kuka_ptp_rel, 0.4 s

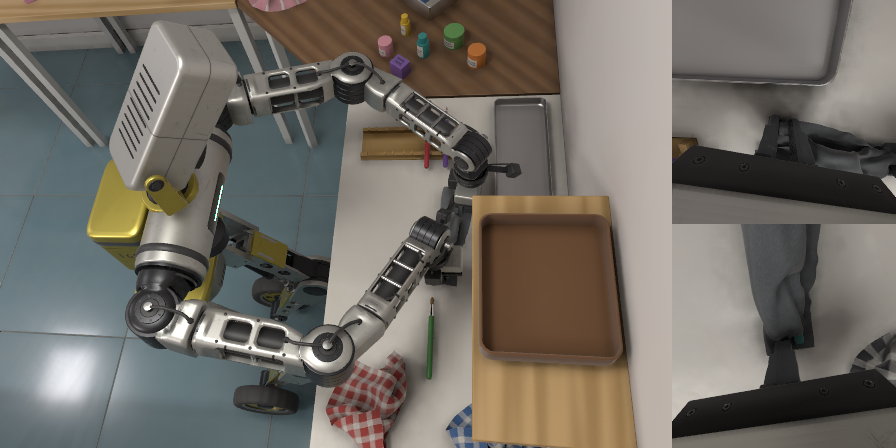R joints 83 12 -95 72 84 -80 -28, 504 -21 15, 4 1 -100, 100 -1 4, 0. L joints 82 22 -93 58 87 -81 26, 572 161 13, 1 0 -100, -19 -98 0, 15. Torso joints 331. Base. Camera 549 -502 1222, -20 44 -88, 98 10 -17

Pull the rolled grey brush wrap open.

R: PTP_REL {A1 0.02, A2 0.00, A3 0.04, A4 -0.01, A5 0.02, A6 -0.05, A7 -0.02}
R: GRIP(2.5)
L: PTP_REL {A1 0.03, A2 -0.45, A3 -0.07, A4 -0.54, A5 -0.09, A6 -0.22, A7 0.42}
L: GRIP(10.3)
